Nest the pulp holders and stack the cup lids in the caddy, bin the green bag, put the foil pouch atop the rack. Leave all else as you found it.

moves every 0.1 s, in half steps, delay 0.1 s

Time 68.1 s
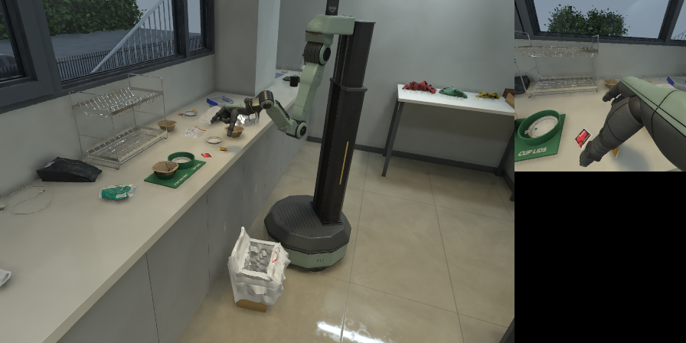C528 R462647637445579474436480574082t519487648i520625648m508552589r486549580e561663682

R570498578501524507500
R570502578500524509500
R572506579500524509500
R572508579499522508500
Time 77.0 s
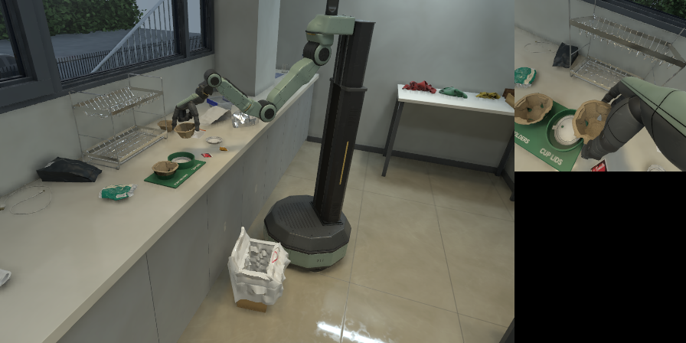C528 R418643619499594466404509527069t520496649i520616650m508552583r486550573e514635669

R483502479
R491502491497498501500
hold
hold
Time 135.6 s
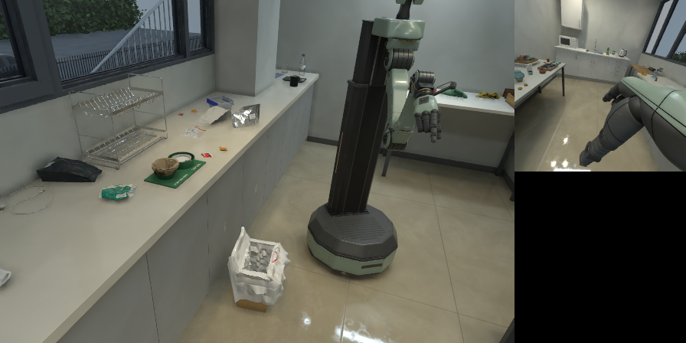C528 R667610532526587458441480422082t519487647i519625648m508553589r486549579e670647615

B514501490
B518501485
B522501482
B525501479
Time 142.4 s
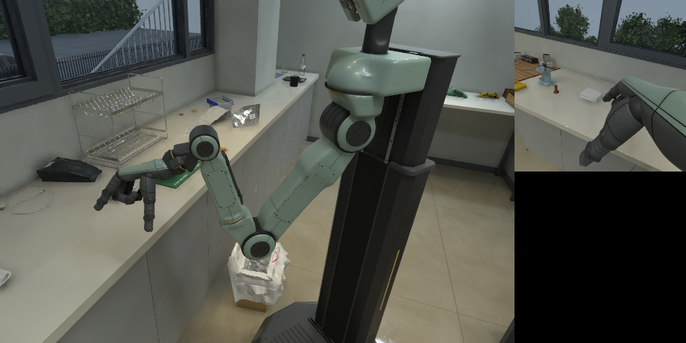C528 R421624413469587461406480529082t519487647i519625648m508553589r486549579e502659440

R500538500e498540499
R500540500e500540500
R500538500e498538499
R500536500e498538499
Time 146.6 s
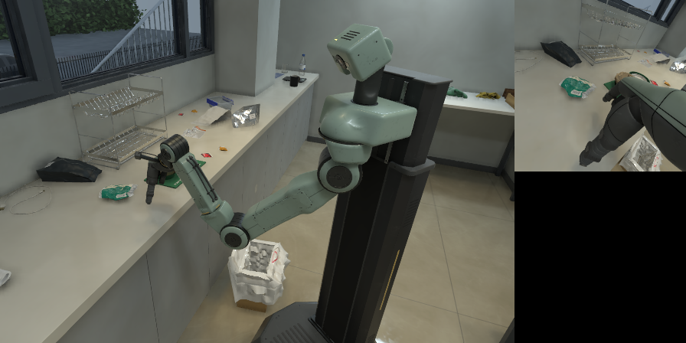C528 R406661506467594491473500596082t519487647i519625648m508553589r486549579e488678471

R452504529
R435506543
R425508550
R421508550500502500500
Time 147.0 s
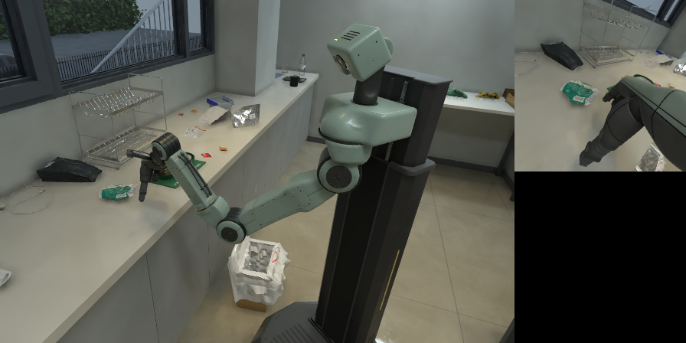C528 R397662512467594491473500596082t519487647i519625648m508553589r486549579e484673474

R421506550
R421506550
R423508549
R432514544
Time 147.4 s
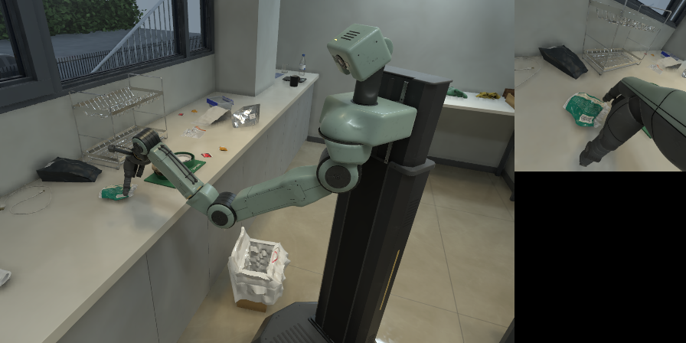C528 R379664523468594490474501596082t519487647i519625648m508553589r486549579e476661479

R444524536
R466534522
R488542508
R497544501
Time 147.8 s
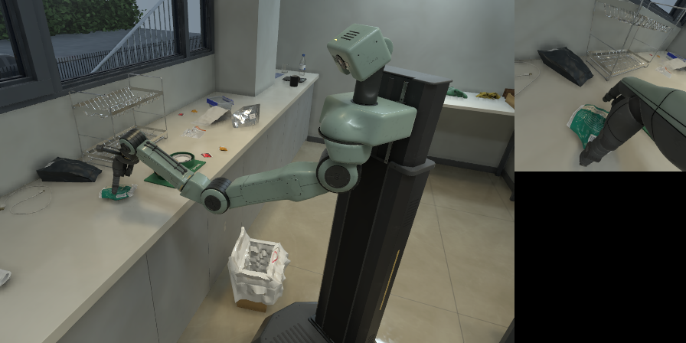C528 R367670531468594490474501596082t519487647i519625648m508553589r486549579e472651483

R498540499
R501532498
R500522500
R500514500
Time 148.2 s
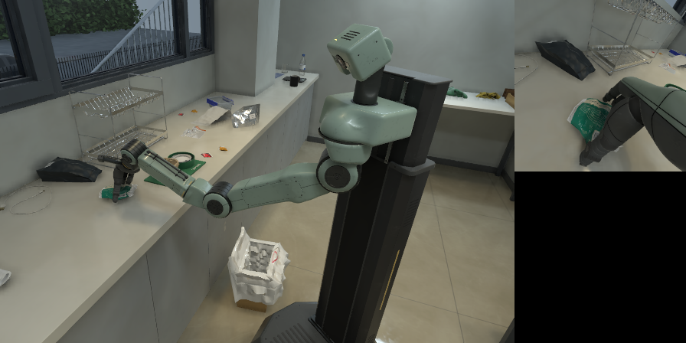C528 R366678531467594491474500597082t519487647i519625648m508553589r486549579e474655482

hold
R500502500
hold
hold
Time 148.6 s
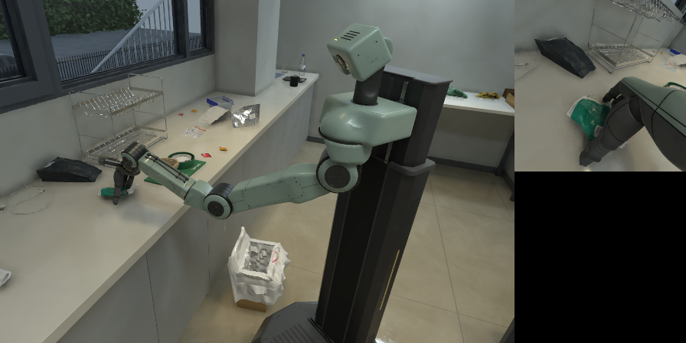C528 R366680531467594491474500597082t519487647i519625648m508553589r486549579e474656482

hold
hold
Rt500505501i500499500
Rt500509501i500495501
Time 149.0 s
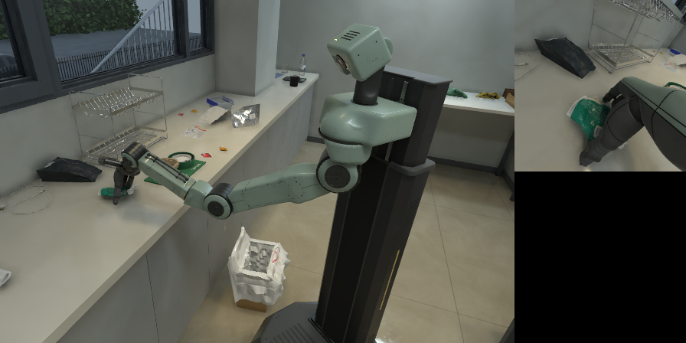C528 R366680531467594491474500597082t519487647i519625648m508553589r486549579e474656482

Rt500508501i500495501
Rt500506500i500496500
R501502498t500505500
Rt500505500i500501499
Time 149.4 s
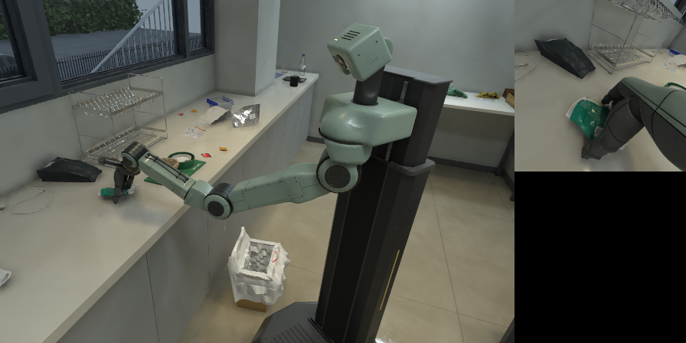C528 R366680532467594491474500597068t520497649i520616651m508553589r486549579e474656482

Rt500506500
Rt500506500
Rt500506500i500504498
Rt499506500i500508498
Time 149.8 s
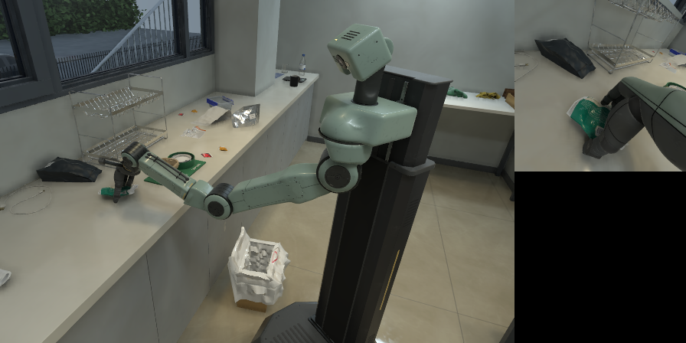C528 R366680531467594491474500597062t520502649i520613652m508553589r486549579e474656482

Rt499506500
Rt499506500
Rt499506500
hold
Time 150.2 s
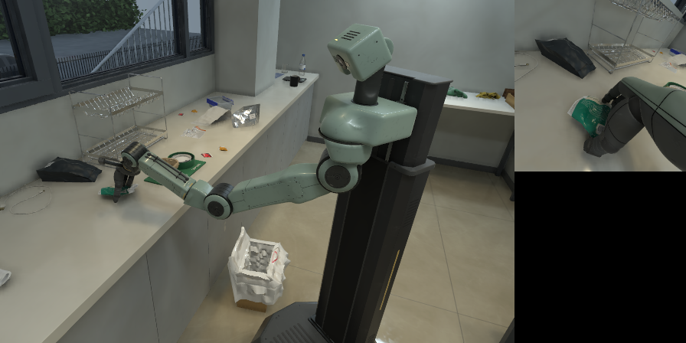C528 R366680531467594491474500597061t520506648i520620650m508553589r486549579e474656482

Rt500506501
hold
Rt499505500
Rt499503500
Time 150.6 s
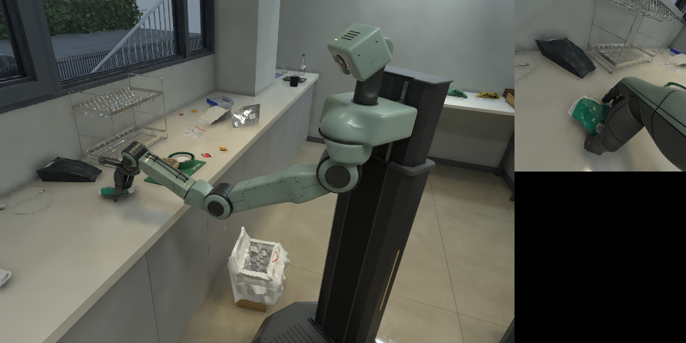C528 R366680531467594490474501597059t520509649i520621650m508553589r486549579e474655482

hold
Rt499503500
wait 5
Rt499501500i500498501
Rt499505500i500494502m500500498r500500498
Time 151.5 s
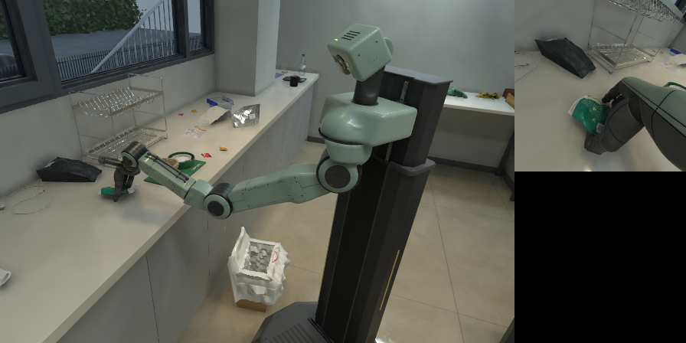C528 R366680531467594490474501597058t520509649i520621650m508553589r486549579e474655482

Rt500509500i500490502m500500496r500500496
Rt500510500
Ri500493501m500500496r500500497
Rt500505499i500497500m500500496r500500497
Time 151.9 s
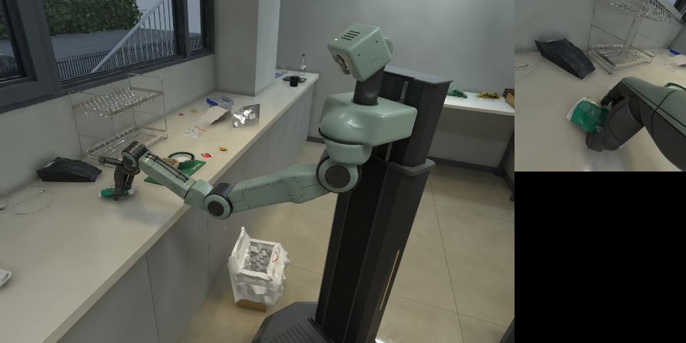C528 R366679532467594491474500597046t520516649i520611652m508553586r486549576e474656482

Rm500500496r500500497
Rt499504499i499499499m500500496r500501497
Ri499499499m500500496r500501497
Rt500503500i499499499m500500496r500501497
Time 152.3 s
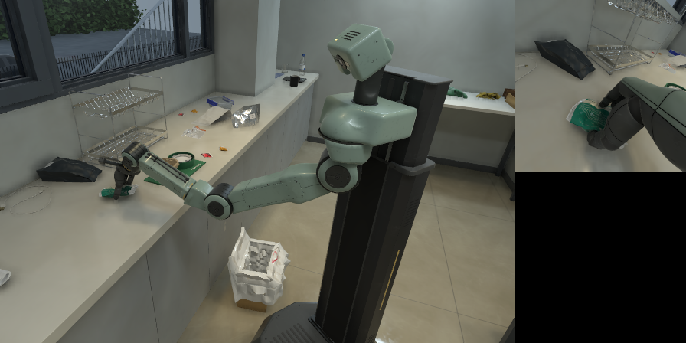C528 R366679532467594492474499597039t520521648i521606653m508553581r486549572e474656482

Ri499499498m500501497r500501497
hold
Rm500501499r500501498
Rt500504500i500496499r500501499
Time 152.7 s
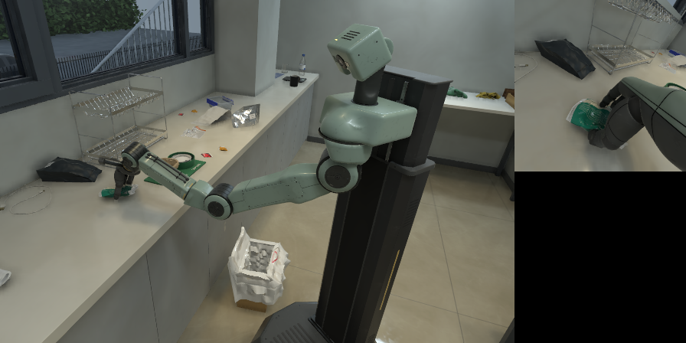C528 R366680531467594492474499597037t520523648i520606652m508554576r486550568e474656482

Rt500506500i500494500
Ri500493500
Rt500506499i500493499
Rt500505499i500493499
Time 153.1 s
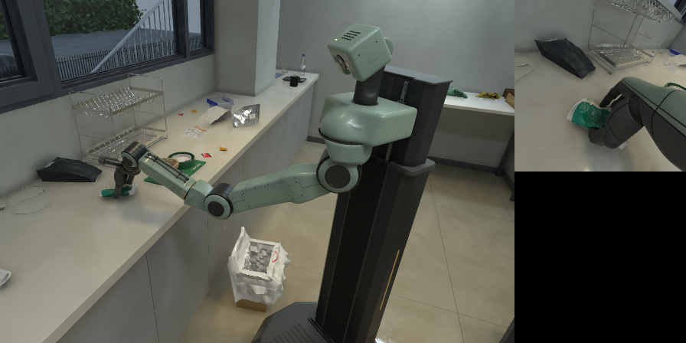C528 R366680531467594491474500597032t520527648i520603651m508554576r486551567e474656482

Rt500506499i500493499
Rt500508499i500491499
Rt501513498i501485499
Rt501514498i501484499
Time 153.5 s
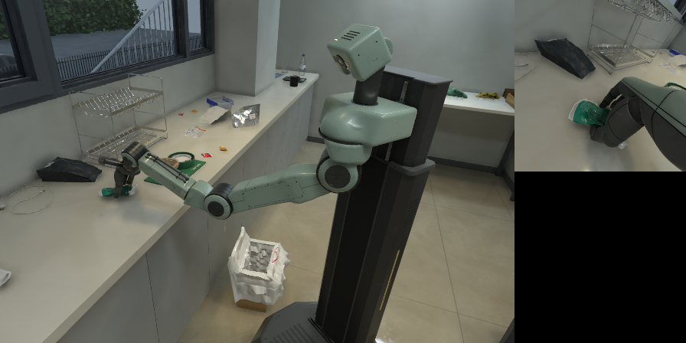C528 R366680531467594491474500597023t520533647i520597650m508554576r486551567e474656482

Rt500513497i501486498
Rt500511498i501488498
Rt500509498i501490498
Rt501507499
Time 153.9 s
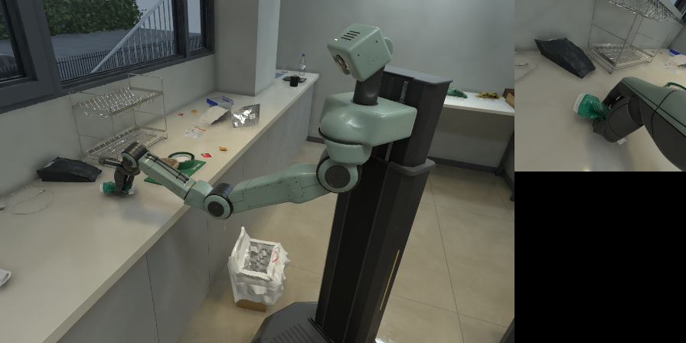C528 R366680531467594491474500597000t521548645i521581648m508554576r486551567e474656482

Rt500507499i500494499
Rt500503500i500498500
Rt499498502i499502501
hold
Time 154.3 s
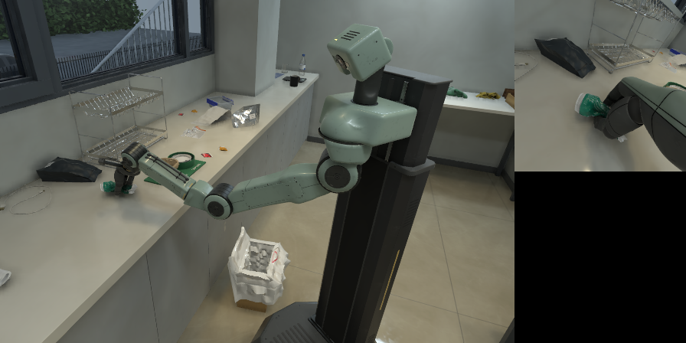C528 R366680531467594491474500597000t521553645i521576648m508554576r486551567e474656482

Rt500500501i500501501
Rt500502500i500499500
Rt500503500i500498500
Rt500505499i500496500
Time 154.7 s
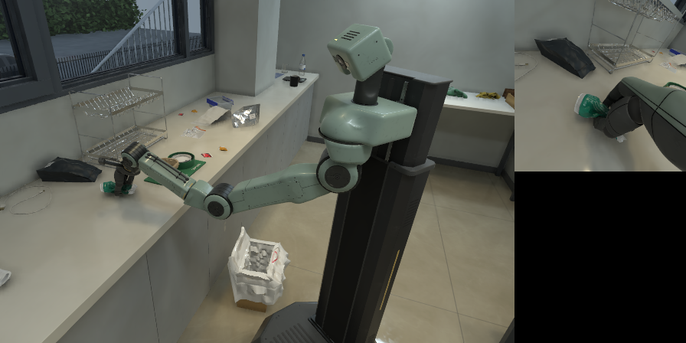C528 R366680531467594491474500597000t520551647i521577649m508554576r486551567e474656482

Rt501506498i501495499
Rt501508497i501492498
Rt501509497i502490497
Ri501491498
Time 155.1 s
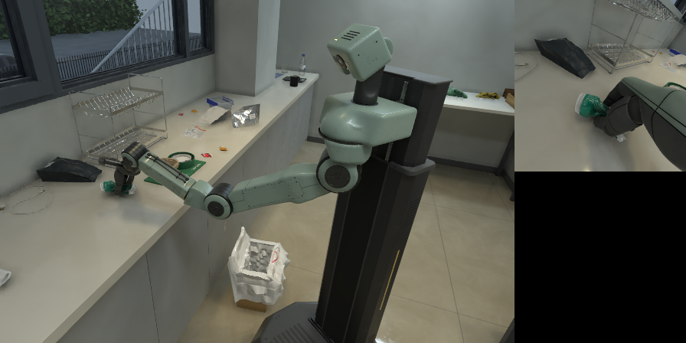C528 R366680531467594491474500597000t520554646i521576648m508554576r486551567e474656482

Rt501509497i502490498
Rt501510496i502489497
Rt501511496i502488497
hold
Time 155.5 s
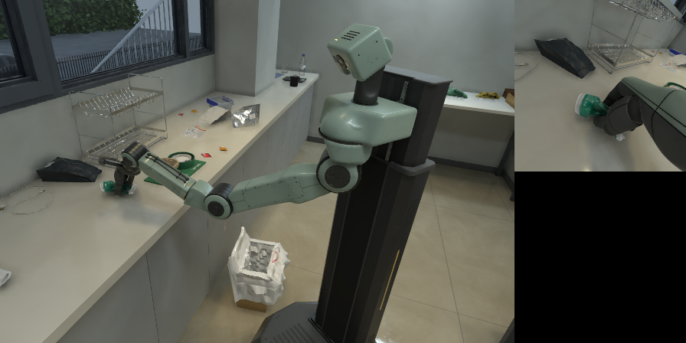C528 R366680531467594491474500597000t521555646i522575649m508554576r486551567e474656482

hold
hold
Ri501487496
hold
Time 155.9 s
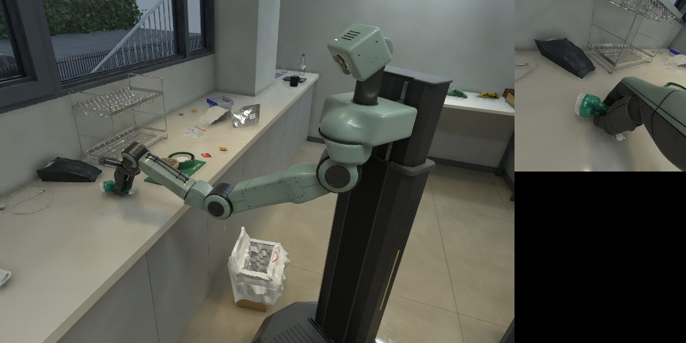C528 R366680531467594491474500597000t521555647i521575649m508554576r486551567e474656482

hold
hold
R505472498500498500500
R515444496
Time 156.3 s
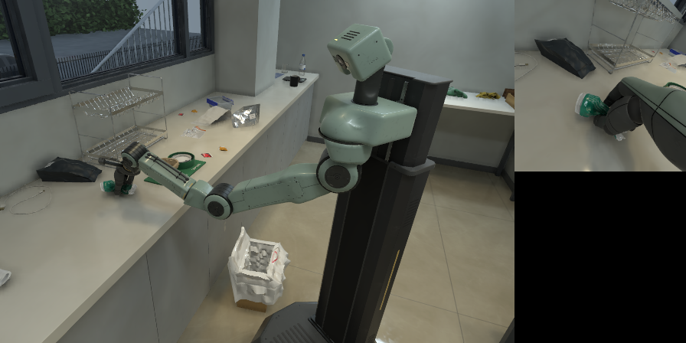C528 R366680531467594491474500597000t521555647i521575649m508554576r486551567e474656482

R536442492501496503500t500510496i502489497
R558462489500494504500t500508497i501491497
R567474487500492504500t500510496i501489497
R577478484501492503500t501512495i502487496
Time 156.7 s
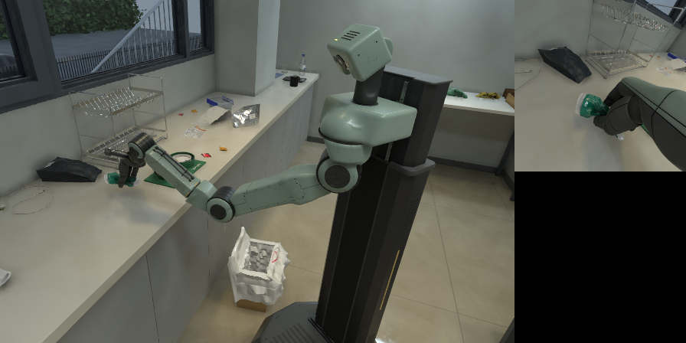C528 R374669529465593491471499596000t521555647i521575649m508554576r486551567e477660482

R584480483501492503500
R592482480501490503500
R600486477501488503500
R603488476501486503500
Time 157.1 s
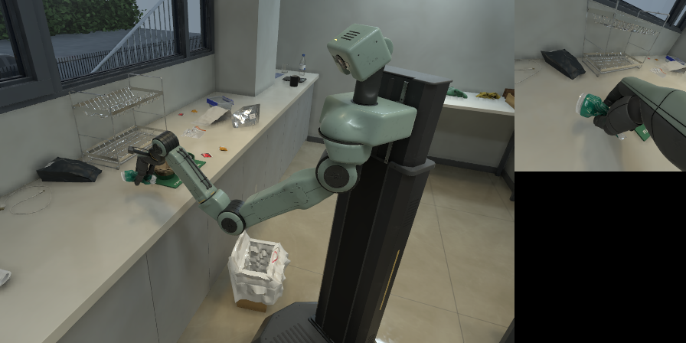C528 R392665526463592490465496594000t521555646i521575649m508554576r486551567e487673482

R605490477501486503500
R605494477502486501500
R605500477502486501500
R605508477502486501500
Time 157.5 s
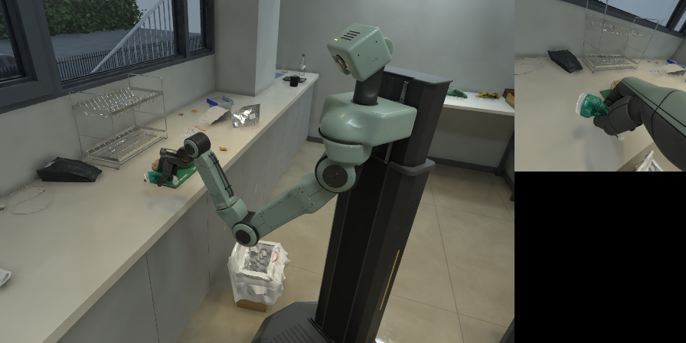C528 R415662521461591488456493589000t521555646i521575649m508554576r486551567e499685481

R605516477503484499500
R601528480503484499500
R597540480503482499500
R589554483501482498500
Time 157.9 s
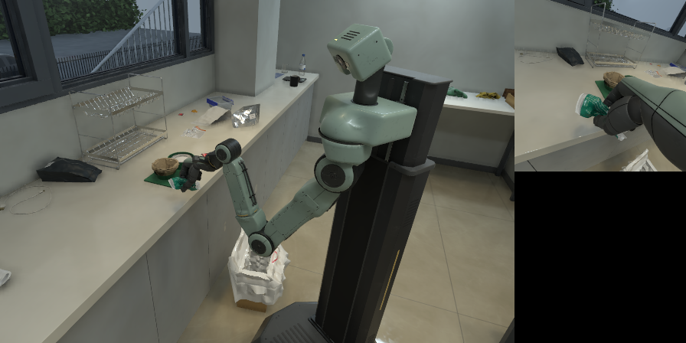C528 R438666516461591487447489584000t521555647i521575649m508554576r486551567e515695480

R578566487501482498500
R566582490501482498500
R554592496502484496500
R539598500500486496500
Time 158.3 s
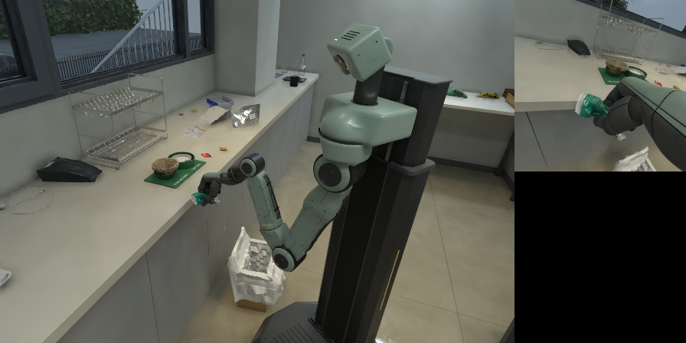C528 R456680513464592483435488575000t522555647i521575649m508554576r486551567e537704472

R527602503499486497500
R519604506499488497500
R514606508500488496500
R506606511500488496500
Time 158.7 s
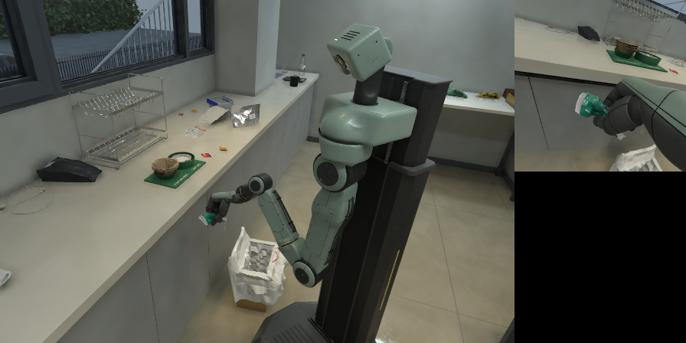C528 R463703513468592479427490568000t522555647i521575649m508554576r486551567e553708459

R501606513499490497500
R496606514499490497500
R493604515500490496500
R490604517500492496500
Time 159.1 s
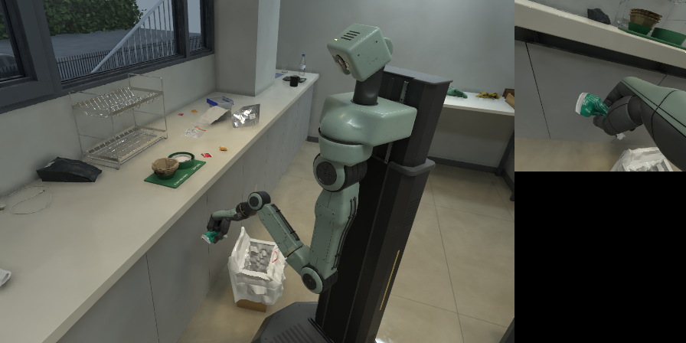C528 R464727516473593475421493561000t522555647i521575649m508554576r486551567e558708454

R487604518500492496500
R485598518500490496500
R484590517500490496500
R485572513500492496500
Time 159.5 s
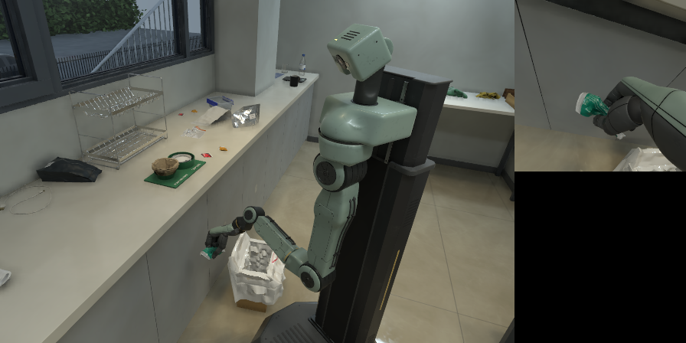C528 R461750519478594472416497555000t522555647i521575649m508554576r486551567e556708457

R487552509500494496500
R491532505
R494516504501498498500
R497508501t499508497i501491497
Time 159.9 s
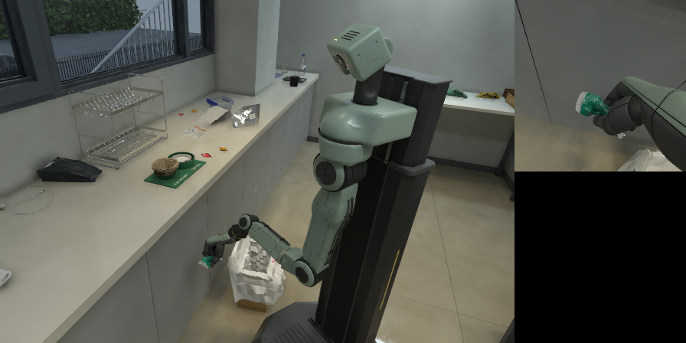C528 R459763521483594470414500550000t522555647i521575649m508554576r486551567e552708461

Rt498503499i500496499
Rt498502499i500497499
hold
Rt499503499
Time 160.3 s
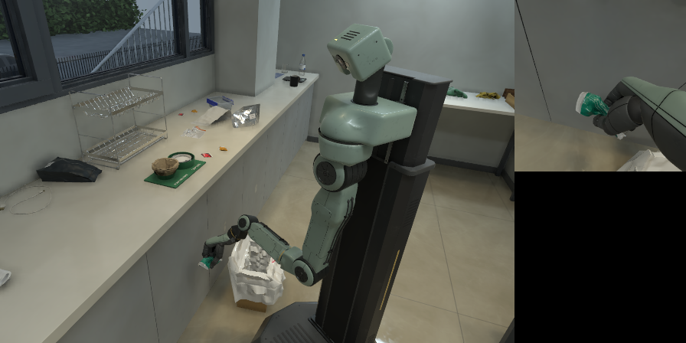C528 R459764521483594470413501550000t521554647i521576649m508554576r486551567e552708462

hold
hold
B499500501
B495500505
